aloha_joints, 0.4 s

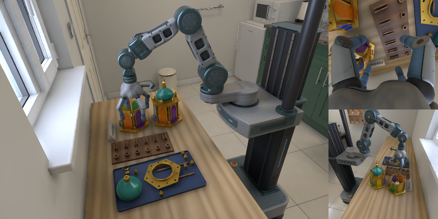R joints 8 1 18 106 0 56 -32, 594 -78 184, 0 0 -100, 92 40 0, 117, tips 0 -69 158, 68 0 158, 0 68 158, -68 0 158. Torso joints 583. Base. Camera 664 800 730, -20 -82 -54, -96 28 -7
[0.133, 0.014, 0.310, 1.844, 0.004, 0.984, -0.561, 0.73, 0.000, -0.069, 0.158, 0.068, 0.000, 0.158, 0.000, 0.068, 0.158, -0.068, 0.000, 0.158, 0.583, 0.000, 0.000, 0.000]

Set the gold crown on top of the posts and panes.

[0.065, -0.080, 0.299, 1.951, 0.002, 0.895, -0.699, 0.73, 0.000, -0.069, 0.158, 0.068, 0.000, 0.158, 0.000, 0.068, 0.158, -0.068, 0.000, 0.158, 0.583, 0.000, 0.000, 0.000]
